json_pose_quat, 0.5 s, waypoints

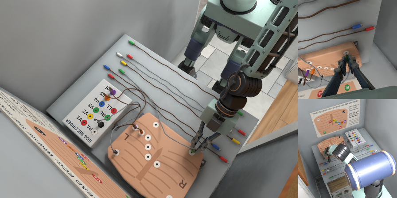R 621 195 88, 58 -1 -82, 2 100 1, 11. Base. Camera 800 171 828, -28 -28 -92, -61 79 -5
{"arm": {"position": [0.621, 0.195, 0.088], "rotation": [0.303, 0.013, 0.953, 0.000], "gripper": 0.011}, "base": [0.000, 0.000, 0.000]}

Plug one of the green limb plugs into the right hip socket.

{"arm": {"position": [0.623, 0.194, 0.079], "rotation": [0.302, 0.013, 0.953, 0.000], "gripper": 0.006}}
